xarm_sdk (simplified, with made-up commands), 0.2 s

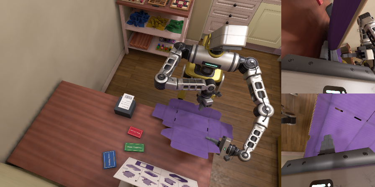R 344 15 934, 29 2 -96, 79 56 25, 0. L 538 90 935, -23 -95 -21, -68 1 73, 3. Base. Camera 985 -155 2059, -48 -19 -86, -33 94 -3
right.set_servo_cartesian([344.4, 15.0, 934.0, 165.3, 8.6, 123.0])
right.set_gripper_position(0)
left.set_servo_cartesian([538.3, 90.2, 935.4, 105.8, -40.6, -24.0])
left.set_gripper_position(25)
base.move(0.0, 0.0, 0.0)

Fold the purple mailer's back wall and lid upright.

right.set_servo_cartesian([334.6, -7.3, 965.3, 169.9, 2.6, 118.5])
left.set_servo_cartesian([532.0, 90.2, 929.9, 113.1, -50.4, -29.2])
left.set_gripper_position(0)
base.move(-0.1, 0.0, 0.0)
